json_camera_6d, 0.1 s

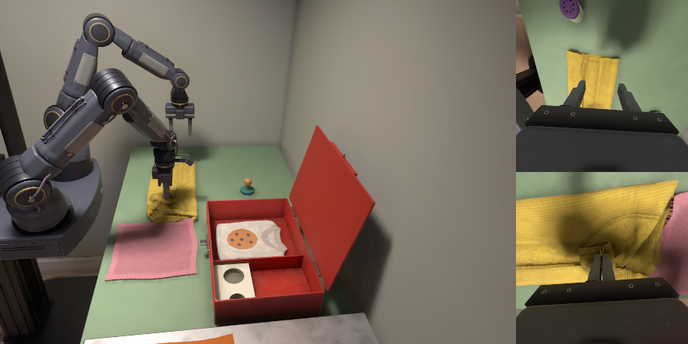R -331 83 1338, -8 86 50, 16 51 -84, 2. L -316 -161 1509, -7 86 51, 98 -2 18, 60. Base. Camera 815, 7 -86 -51
{"right": {"position": [-0.331, 0.083, 1.338], "rotation": [0.984, -0.018, 0.179, 0.163, 0.510, -0.845], "gripper": 0.002}, "left": {"position": [-0.316, -0.161, 1.509], "rotation": [-0.166, -0.512, 0.843, 0.983, -0.023, 0.180], "gripper": 0.060}, "base": [0.000, 0.000, 0.000]}

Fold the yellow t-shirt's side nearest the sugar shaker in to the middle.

{"right": {"position": [-0.333, 0.074, 1.328], "rotation": [0.984, -0.020, 0.178, 0.163, 0.511, -0.844], "gripper": 0.001}, "left": {"position": [-0.316, -0.160, 1.509], "rotation": [-0.166, -0.512, 0.843, 0.983, -0.023, 0.179], "gripper": 0.060}, "base": [0.000, 0.000, 0.000]}
